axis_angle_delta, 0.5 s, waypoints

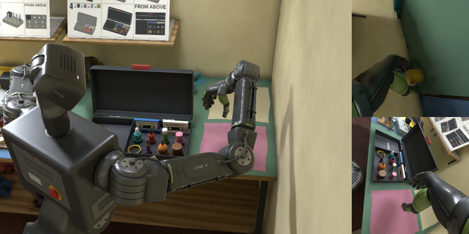R 558 -143 1018, 1 0 -100, 9 100 0, 59, tips 15 10 124, 21 84 125, 4 84 125, -12 85 122, -28 87 109. L 639 600 854, 46 48 -74, -72 69 0, 55, tips 15 -12 124, 21 -82 125, 4 -82 125, -13 -82 122, -27 -85 109. Base. Camera -446 -770 1953, 60 49 -63, 60 -80 -4

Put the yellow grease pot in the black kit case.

right position: 0.0 0.0 0.0; gripper: 5.9; thumb: 0.0 0.0 0.0; index: 0.0 0.0 0.0; middle: 0.0 0.0 0.0; ring: 0.0 0.0 0.0; little: 0.0 0.0 0.0
left position: -0.2 -0.1 0.1; rotation: 0.23 -0.90 0.36 0.1; gripper: 4.7; thumb: 0.0 -0.5 0.0; index: 0.0 0.5 0.0; middle: 0.0 0.4 0.0; ring: 0.0 0.6 0.0; little: 0.0 0.4 0.0
base: 0.0 0.0 0.0
